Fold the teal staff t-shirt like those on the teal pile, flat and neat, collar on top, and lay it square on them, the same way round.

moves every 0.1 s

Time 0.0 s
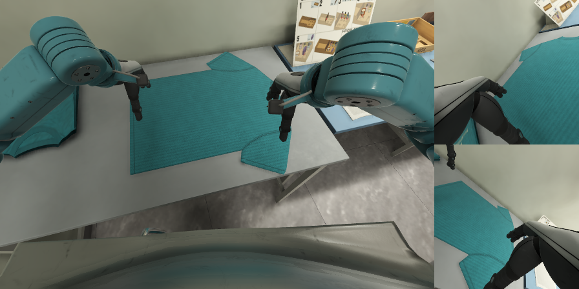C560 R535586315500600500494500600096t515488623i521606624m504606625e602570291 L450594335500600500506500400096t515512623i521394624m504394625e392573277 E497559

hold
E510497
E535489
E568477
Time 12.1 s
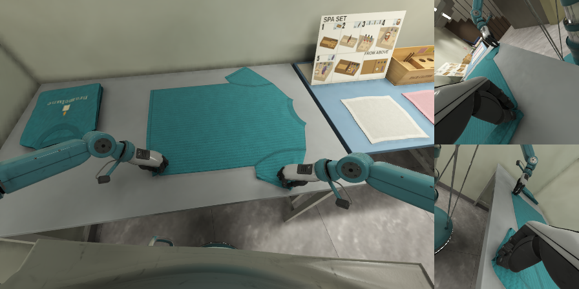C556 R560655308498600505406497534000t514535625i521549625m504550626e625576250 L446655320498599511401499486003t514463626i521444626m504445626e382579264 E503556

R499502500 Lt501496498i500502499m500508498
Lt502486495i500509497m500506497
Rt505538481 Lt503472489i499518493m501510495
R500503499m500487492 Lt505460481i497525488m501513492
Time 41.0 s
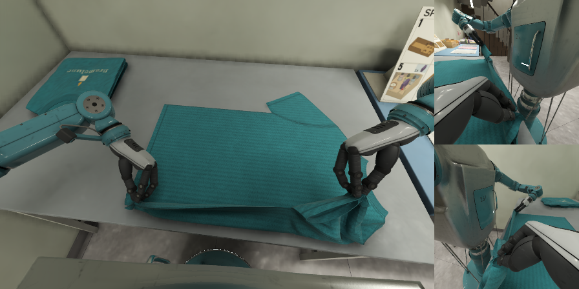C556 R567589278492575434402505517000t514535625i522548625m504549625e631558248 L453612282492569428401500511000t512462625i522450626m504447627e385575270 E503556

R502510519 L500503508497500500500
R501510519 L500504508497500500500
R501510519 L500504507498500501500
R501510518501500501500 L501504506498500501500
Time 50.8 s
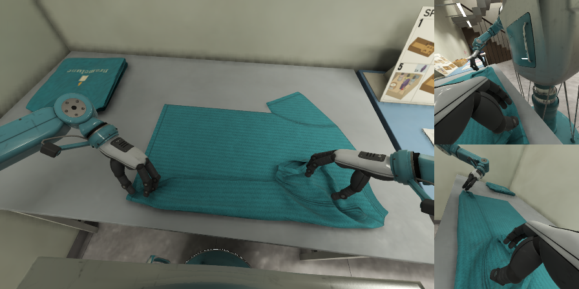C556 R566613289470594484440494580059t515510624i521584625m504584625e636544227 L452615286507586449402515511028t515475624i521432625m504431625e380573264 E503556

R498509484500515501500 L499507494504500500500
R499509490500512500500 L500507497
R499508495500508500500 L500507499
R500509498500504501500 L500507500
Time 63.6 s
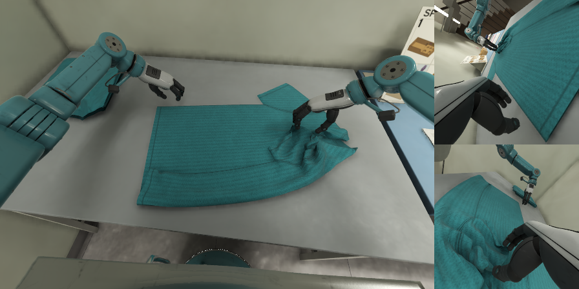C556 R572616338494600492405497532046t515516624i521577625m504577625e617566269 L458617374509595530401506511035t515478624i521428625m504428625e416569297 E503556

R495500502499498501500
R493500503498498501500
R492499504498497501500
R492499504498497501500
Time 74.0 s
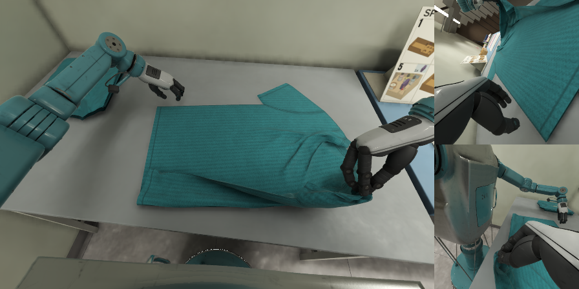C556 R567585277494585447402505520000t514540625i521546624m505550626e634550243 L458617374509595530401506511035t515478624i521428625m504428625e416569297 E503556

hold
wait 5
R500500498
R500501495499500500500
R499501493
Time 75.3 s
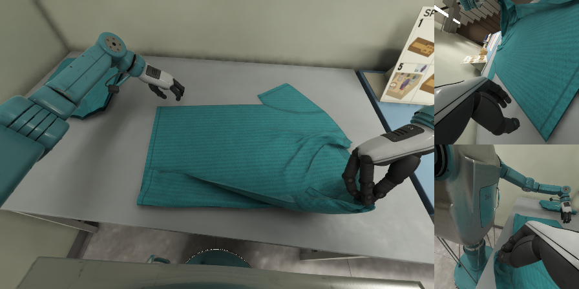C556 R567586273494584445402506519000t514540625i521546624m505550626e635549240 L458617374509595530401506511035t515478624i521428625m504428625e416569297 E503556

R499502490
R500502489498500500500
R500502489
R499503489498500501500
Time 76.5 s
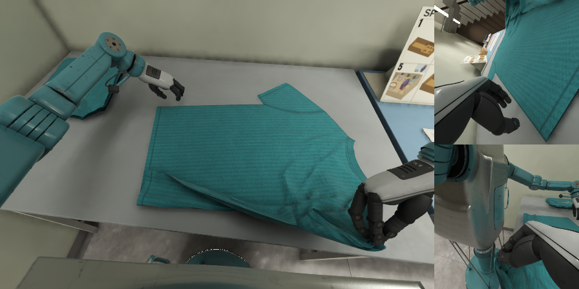C556 R566589258494579439402507519000t514540625i521546624m505550626e636544229 L458617374509595530401506511035t515478624i521428625m504428625e416569297 E503556

R499504488497501501500
R500504488
R500503488498500500500
R499503488497500500500
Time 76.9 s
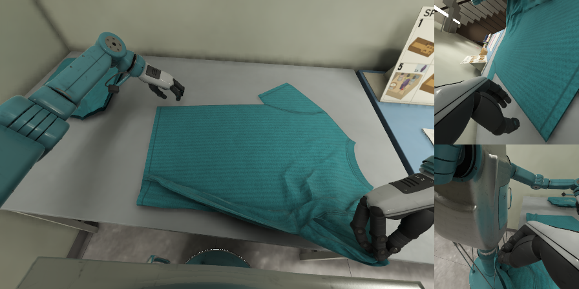C556 R566591253493577437402507519000t514540625i521546624m505550626e636542226 L458617374509595530401506511035t515478624i521428625m504428625e416569297 E503556

R499504489497500500500
R500504489498500500500
R500503490498500500500
R500503491498500500500
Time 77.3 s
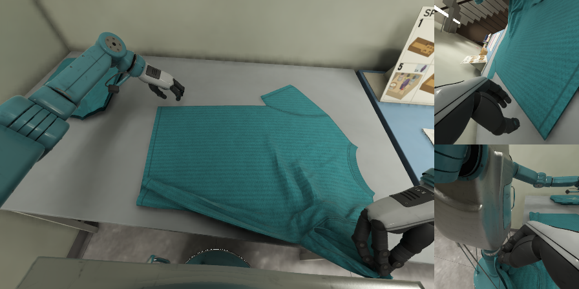C556 R565592248493575434402507519000t514540625i521546624m505550626e636540224 L458617374509595530401506511035t515478624i521428625m504428625e416569297 E503556

R500503491498500500500
R500503491498500501500
R500503492498500501500
R500502493498500500500
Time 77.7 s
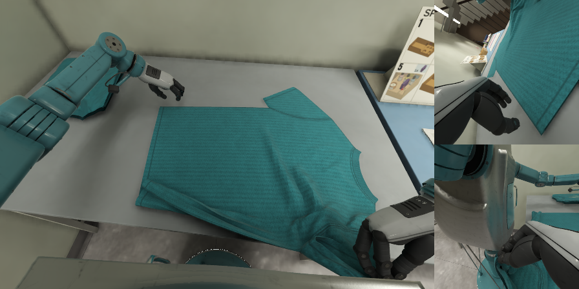C556 R565593244492573432402507519000t514540625i521546624m505550626e636539222 L458617374509595530401506511035t515478624i521428625m504428625e416569297 E503556

R500502494
hold
hold
hold
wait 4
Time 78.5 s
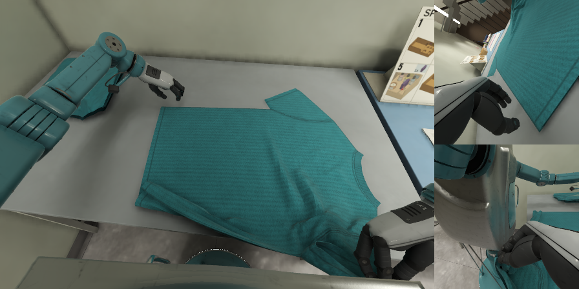C556 R565594243492572431402507519000t514540625i521546624m505550626e636539221 L458617374509595530401506511035t515478624i521428625m504428625e416569297 E503556

hold
R500500498499500500500 L500498495e491499497
R500500496 L499497489499500500500
R500500495498500500500 L498496484498500500500
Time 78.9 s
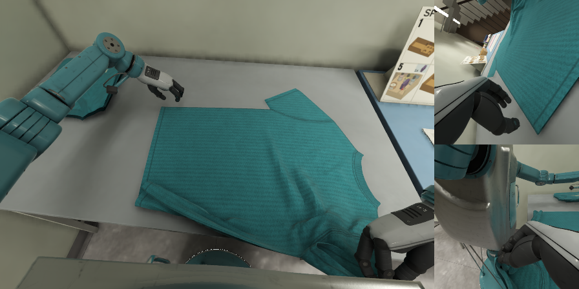C556 R565594242492571430402508518000t514540625i521546624m505550626e636538221 L458616371509595529401506511035t515478624i521428625m504428625e413569296 E503556

R500500496 L499496482498500500500
R500500496498500501500 L499496482498500501500
R500499495 L499497481497500501500
R501500495498500500500 L499496480497500500500
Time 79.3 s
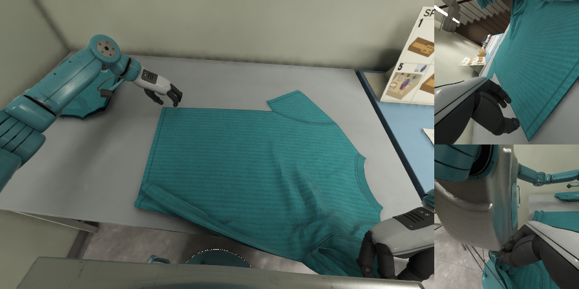C556 R565594240492570429402507518000t514540625i521546624m505550626e636538220 L457614363507596526401505511035t515478624i521428625m504428625e406571292 E503556

R501500495498500500500 L499496479497500500500
R501500496498500500500 L499496478497500500500
R500500496498500500500 L499497477497500500500
R500500497497500500500 L499498477497500500500
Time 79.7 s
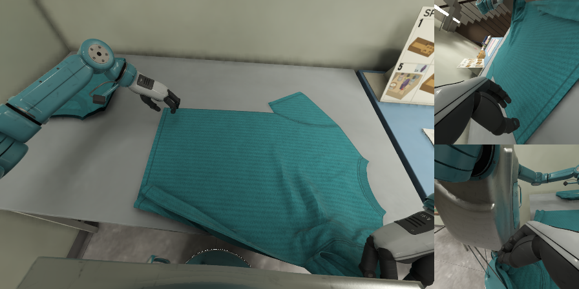C556 R566594238492568427402508518000t514540625i521546624m505550626e636537220 L457613354507597523401505510035t515478624i521428625m504428625e399572287 E503556

R500499497497500500500 L499498477497501501500
R501499498498500500500 L499498476496501501500
R501500498498500500500 L498498476496500500500
R500500499498500501500 L499498476496500500500
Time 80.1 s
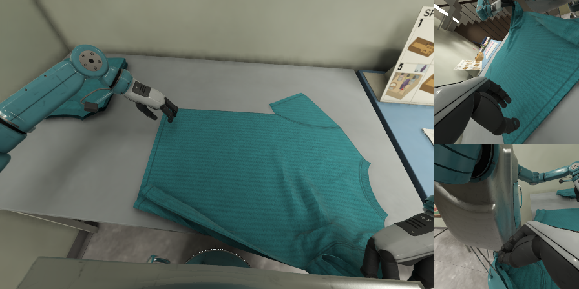C556 R566594237492565425402508518000t514540625i521546624m505550626e636537220 L456612344506598518401505510035t515478624i521428625m504428625e393572282 E503556

L499499477496500501500e487496490
R500499500500500500500 L499500477497500501500
R500498501502500499500 L499500477497500500500
R500498502 L499501475497501500500
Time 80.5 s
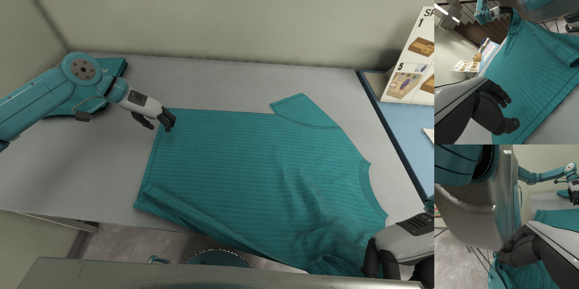C556 R566593237492566425402508518000t514540625i521546624m505550626e636537220 L456612335506599514401504510035t515478624i521428625m504428625e388571277 E503556

R500499502502500500500 L499501475
R501499503502500500500 L500503474498500501500
R501498503503500500500 L500503474497500501500
R501498504 L500504474
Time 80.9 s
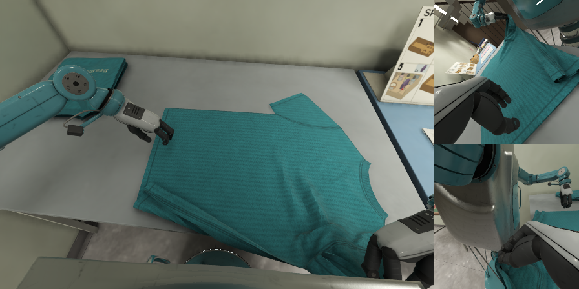C556 R566592238492569428402507518000t514540625i521546624m505550626e636537219 L456613322504599510401503511035t515478624i521428625m504428625e383570272 E503556

R500498505502500500500 L499505475498500500500
R500499506502500500500 L499506477498500500500
R500499506502500500500 L500506479498500500500
R501499507502500499500 L500506482498500500500
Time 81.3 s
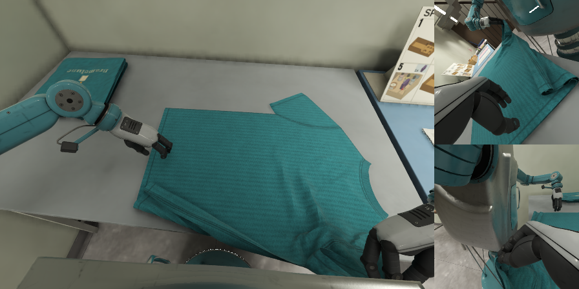C556 R566592241492570429402507518000t514540625i521546624m505550626e636537220 L456615313504600508401503510035t515478624i521428625m504428625e379570266 E503556

R501498508502500499500 L500507485498500500500
R501498508502500500500 L500506490498500500500
R501498508502500500500 L500506493498500501500
R501499508502500500500 L500506496
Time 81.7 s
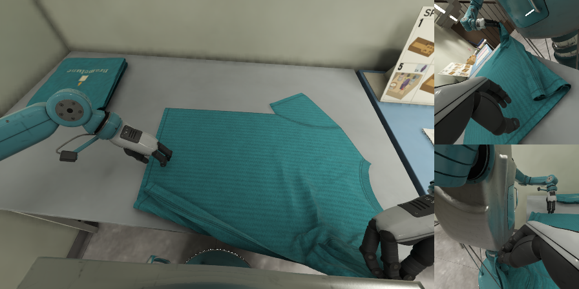C556 R567591245493573432402507518000t514540625i521546624m505550626e636538221 L456618308503600506401503510035t515478624i521428625m504428625e378570264 E503556

R501499509502500500500 L500506498499501500500
R501498509502500500500 L500507499
R501498509502500500500 L500507499
R501499509 L500507499
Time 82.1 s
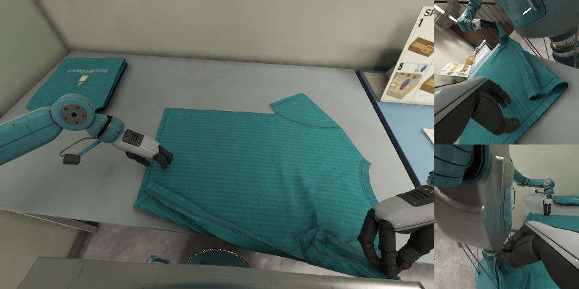C556 R567591248492575434402506519000t514540625i521546624m505550626e636539223 L456621308504600505401503511035t515478624i521428625m504428625e378571264 E503556

R501499508502500499500 L500507499
R501499508 L500506500
R501499508501500500500 L500506500
R501499508501500500500 L500506500
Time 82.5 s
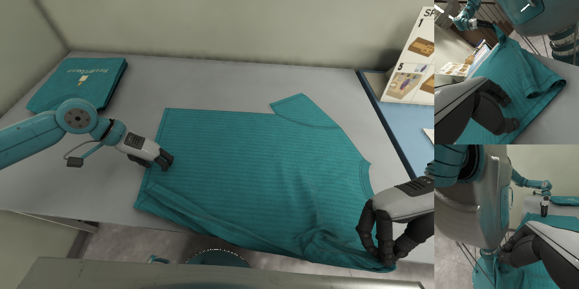C556 R567590252493576435402507519000t514540625i521546624m505550626e636541225 L456623308504600505401503511035t515478624i521428625m504428625e379572263 E503556

R501499507 L500505500
R500499503501500500500
R500500501 L500501500
hold
hold
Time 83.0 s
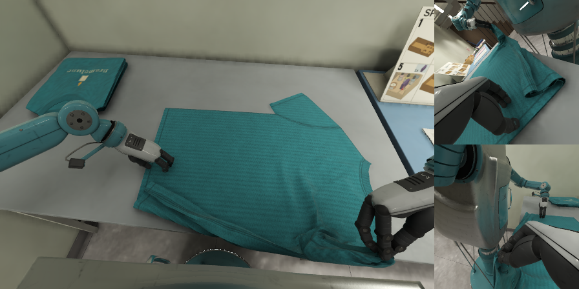C556 R568590253493577436402507519000t514540625i521546624m505550626e636542226 L456624308504600505401503511035t515478624i521428625m504428625e379572263 E503556

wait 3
L500501500
hold
L500502500
hold
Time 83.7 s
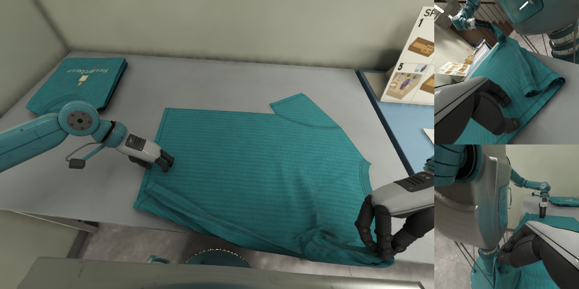C556 R568590253493576436402507519000t514540625i521546624m505550626e636542226 L456625308504600505401503511035t515478624i521428625m504428625e379572263 E503556

L500501500
L499501500
L497502500
L496502500
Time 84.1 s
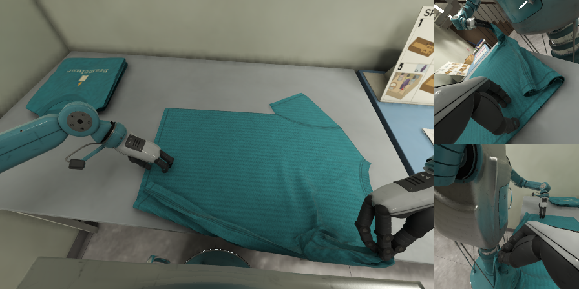C556 R568590253493576436402507519000t514540625i521546624m505550626e636542226 L455625308504600505401503511035t515478624i521428625m504428625e379572263 E503556

L496501500
L495501501
L495502501
L495501500
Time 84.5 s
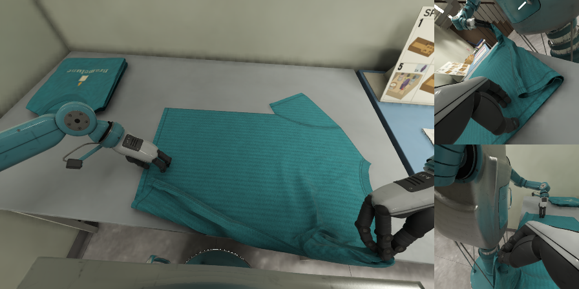C556 R568590253493576436402507519000t514540625i521546624m505550626e636542226 L454625308504600505401503511034t515477624i521428625m504428625e378572262 E503556

L495501500i500501500
L495502501t501502501
L495502501
L495501500t501503501
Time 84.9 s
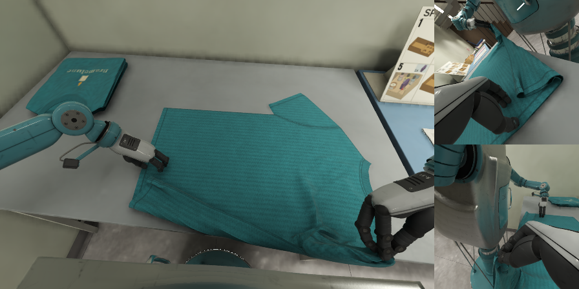C556 R568590253493576436402506519000t514540625i521546624m505550626e636542226 L452625308504600505401503511033t515476624i521428625m504428625e377571261 E503556

L495502500
L495502500t500504501
L495502500
L495502500t500504500
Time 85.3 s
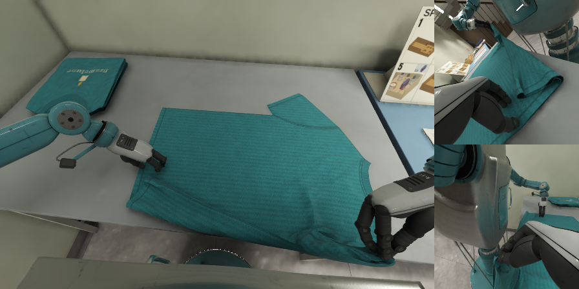C556 R568590253493576436402506519000t514540625i521546624m505550626e636542226 L450625308504600505401503511034t515477625i521429625m504428625e377570261 E503556

L495502501
L495502501
L495501500t500504500
L495502500
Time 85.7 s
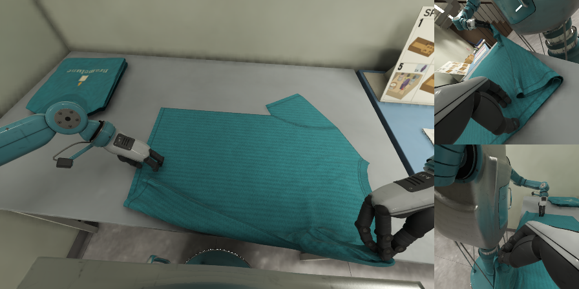C556 R568590253493576436402506519000t514540625i521546624m505550626e636542226 L448625309504600505401503511035t515478624i521429625m504428625e376570260 E503556

L495502500
Lt501504501i500499500
L498501500
hold
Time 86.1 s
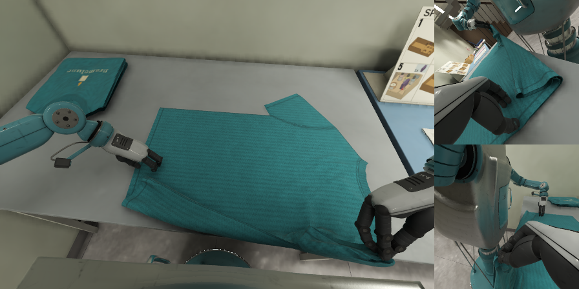C556 R568590253493576436402506519000t514540625i521546624m505550626e636542226 L447625309504600505401503511035t515478624i521428625m504428625e376569259 E503556

hold
hold
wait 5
Lt501503500
R500499501 L499500501
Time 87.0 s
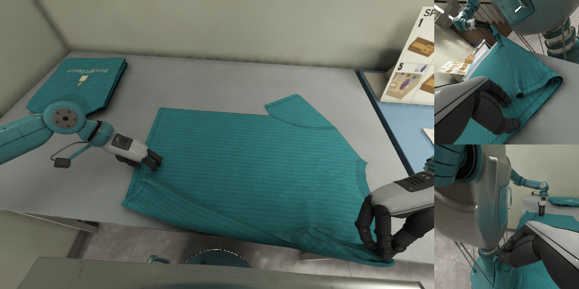C556 R568590253493576436402507519000t514540625i521546624m505550626e636542226 L447625309504600505401503511035t515479624i521428625m504428625e376569259 E503556

R500497503 L499497501
R500495505501500500500 L500494501
R501494507 L500491501t500501500
R501493507501500499500 L500490501t499498500
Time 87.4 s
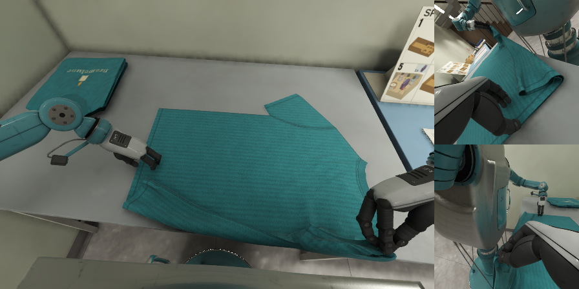C556 R568588255493577437402506519000t514540625i521546624m505550626e636542227 L447623309504600505401503511038t516481624i521428625m504428625e375568260 E503556

R500493508501500499500 L500490502
R500494508502500500500 L501490503
R501494509 L501491504t500499500
R501494510501500500500 L501492505t500499500
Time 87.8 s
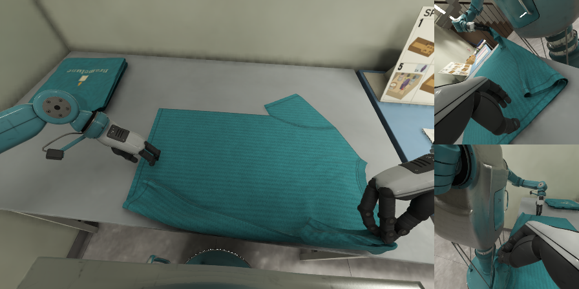C556 R568585259493578438402506519000t514540625i521546624m505550626e636543229 L447619310504600505401503511036t515479624i521428625m504428625e375567260 E503556

R501494511501500500500 L500493506
R501495511502500500500 L501493507
R501496512502500499500 L501494507501500500500
R501497512502500499500 L502496509502500500500
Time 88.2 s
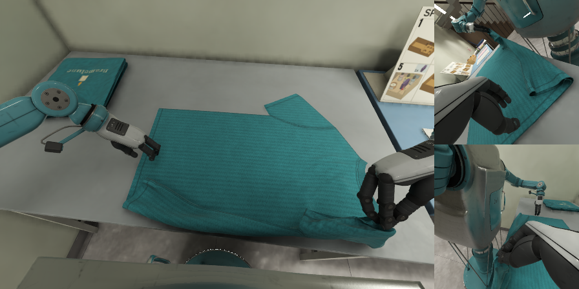C556 R568583264494580440402507519000t514540625i521546624m505550626e636545232 L448616313504600506401503511035t515478624i521428625m504428625e376567262 E503556

R500498513502500500500 L502497513
R501499514503500500500 L502496516502500501500
R501500515503500499500e499502510 L502496519502500501500
R501501515503500499500 L503497521502499501500
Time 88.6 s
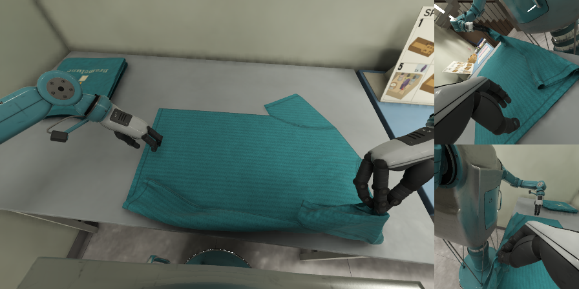C556 R569583269494582443402506520000t514540625i521546624m505550626e635547236 L448614319503600508401502511035t515478624i521428625m504428625e379569266 E503556

R501502516503500500500 L504498522502499500500
R501503516504499500500 L503497523502500500500
R501504517504500499500 L503498525502500501500
R501504517504500499500 L503498525502500501500
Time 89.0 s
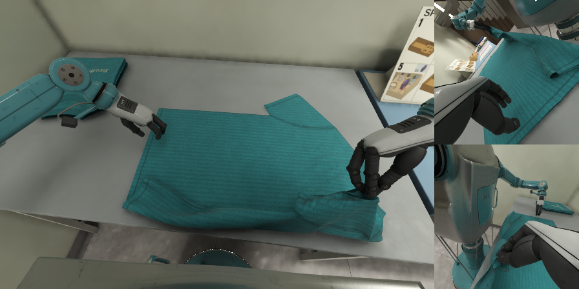C556 R569585278495585448402506520000t514540625i521546624m505550626e635549241 L450613331502599511401501511035t515478624i521428625m504428625e384571273 E503556

R501504517504500500500 L504499525502500501500
R501505517503500500500 L503499524502500500500
R501505516503500500500 L503499523502500500500
R501506515504500499500 L503500522502500500500
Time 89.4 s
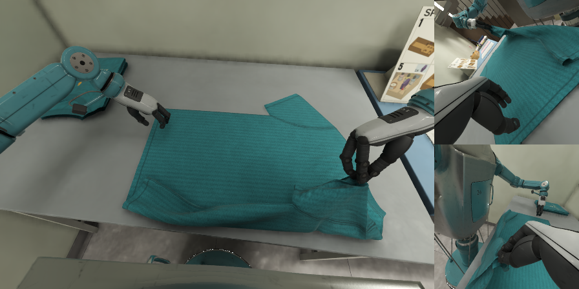C556 R570587285495587452402505520000t514540625i521546624m505550626e633551245 L451613341502599513401501511035t515478624i521428625m504428625e390572279 E503556

R501506515504500499500 L503500521502500500500
R501506514504500499500 L502501520502500499500
R501507514503500500500 L502501520502500499500
R501508513503500500500 L502502520502500499500
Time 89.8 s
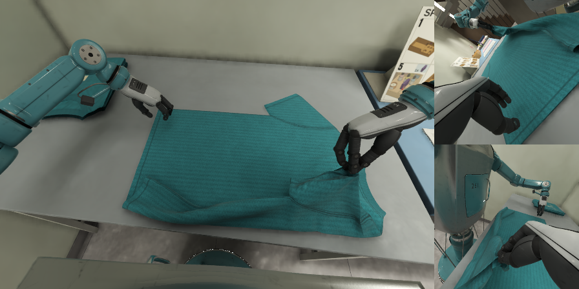C556 R570590291495590456402505520000t514540625i521546624m505550626e632553249 L452613349503599515401501511035t515478624i521428625m504428625e396572284 E503556

R501509512503500500500 L503503519502500499500
R501510512503500499500 L502503519e512496510
R501510511503500499500 L502503518501499499500
R501510511503500500500 L502502518501500499500
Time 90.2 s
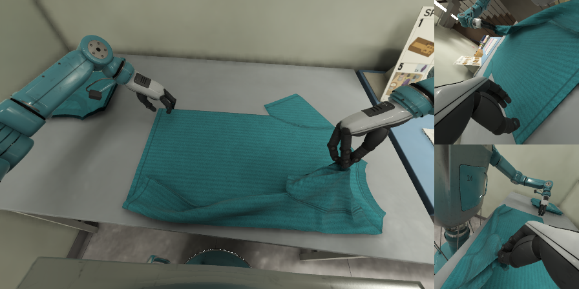C556 R570594296496591460402505520000t514540625i521546624m505550626e631555251 L453615357505598517401503511035t515478624i521428625m504428625e401571289 E503556

R501511510503500500500 L502503517502500499500
R501511509503500499500 L502503516
R500510508503500499500 L502504515501500499500
R500510508503500500500 L502503515501500499500
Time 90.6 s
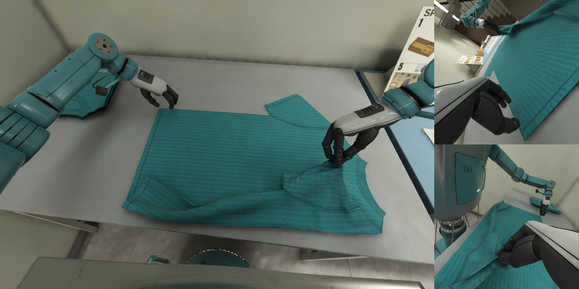C556 R570598300496593463402504521000t514540625i521546624m505550626e630557253 L454616364506598519401504511035t515478624i521428625m504428625e408570293 E503556

R501510508 L501503514
R501509507502500500500 L501503512501500500500
R500508506 L501503511
R500506504502500499500 L501502508501500499500
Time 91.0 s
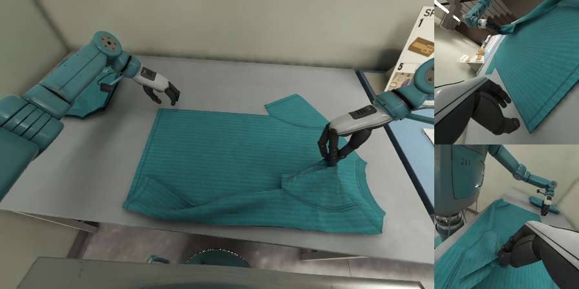C556 R571602303496594465402504521000t514540625i521546624m505550626e629558254 L454617369507598520401505511035t515478624i521428625m504428625e414568297 E503556

R500503502
L500500501
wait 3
L500500500
hold
L500500499t500497500i500503500m500503500
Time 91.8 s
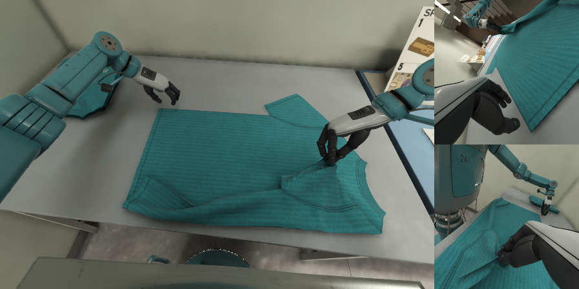C556 R571603303497594466402504521000t514540625i521546624m505550626e629558254 L454617370507598520401505511035t515478624i521428625m504428625e415568297 E503556

R500502501 L500498494499500501500t500495500i500505500m500505500
R500504502 L499497489i500505500
R500505503501500500500 L499496485498500501500t500495500i500505500m500505500
R501505503 L498496482t500496500i500505500m500505500
